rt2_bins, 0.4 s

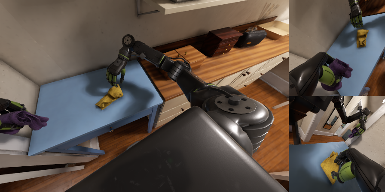R 474 -103 209, -10 24 -96, -38 89 26, 28, tips 15 25 124, 21 68 126, 4 68 126, -12 69 121, -28 71 109. L 403 266 310, 0 1 -100, -84 55 0, 15, tips 15 -28 124, 21 -58 126, 4 -59 125, -12 -53 122, -28 -54 109. Base. Camera 81 -37 640, 46 -29 -84, -53 -85 0

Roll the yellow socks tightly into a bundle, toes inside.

0 127 128 126 136 131 120 174 128 125 128 128 130 128 128 131 128 128 131 128 128 131 128 128 128 128 128 128 128 224 128 128 128 128 128 128 128 128 128 128 128 128 128 128 128 128 128 128
